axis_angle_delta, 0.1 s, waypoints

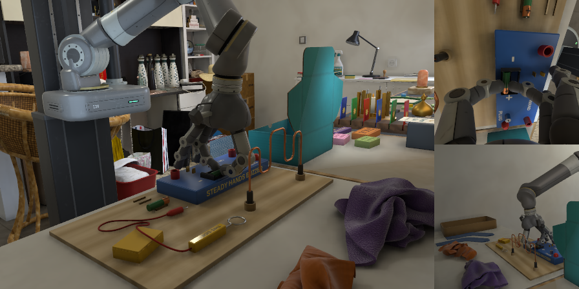R 631 8 849, -15 -2 -99, -98 -10 15, 6, tips 0 -17 158, 30 94 176, 0 13 160, -30 94 176. Base. Camera 1173 -512 1098, -70 67 -25, 69 72 -3

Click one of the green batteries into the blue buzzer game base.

position: -0.1 0.1 0.0; rotation: -0.09 0.99 0.06 0.2; gripper: 0.0; thumb: 0.0 0.0 0.1; index: 0.0 0.0 0.0; middle: 0.0 -0.1 0.0; ring: 0.0 0.1 0.0
base: 0.0 0.0 0.0
